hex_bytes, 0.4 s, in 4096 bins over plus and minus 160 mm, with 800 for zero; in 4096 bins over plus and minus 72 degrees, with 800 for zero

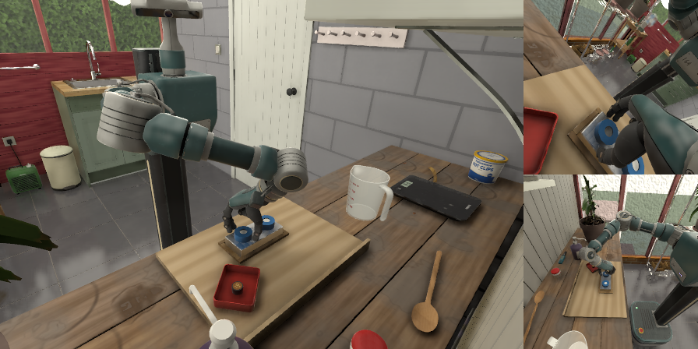R -31 445 566, 0 100 1, -86 -1 50, 55, tips 15 12 124, 24 82 126, 6 82 125, -10 40 66, -22 39 60. Base. Camera 507, 2 45 89, 100 -3 0

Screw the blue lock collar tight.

7FB8027F78088042B86C5800800800800800800800800800800800800800800800800800800
